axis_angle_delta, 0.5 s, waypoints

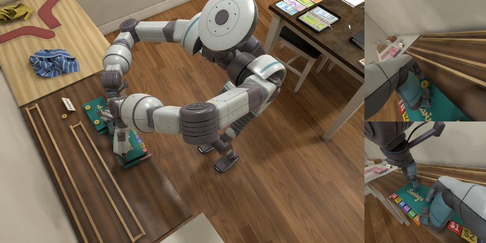R 645 -118 22, -18 62 -77, 96 29 1, 6, tips 27 40 132, 26 77 134, 9 54 91. L 722 3 31, 1 -1 -100, -51 -86 0, 19, tips 24 -31 133, 25 -86 135, 9 -55 93. Camera 874 633 1218, -34 -43 -83, -80 60 1

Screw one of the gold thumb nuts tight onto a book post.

right position: 0.0 0.1 -0.6; rotation: -0.40 0.63 0.66 0.2; gripper: 0.7; thumb: -0.2 -0.1 0.1; index: 0.0 0.1 0.1; middle: 0.0 0.0 0.0
left position: -0.2 -0.4 -0.3; rotation: 0.01 0.02 1.00 39.4; thumb: 0.0 0.0 0.0; index: 0.0 0.0 0.0; middle: 0.0 0.0 0.0
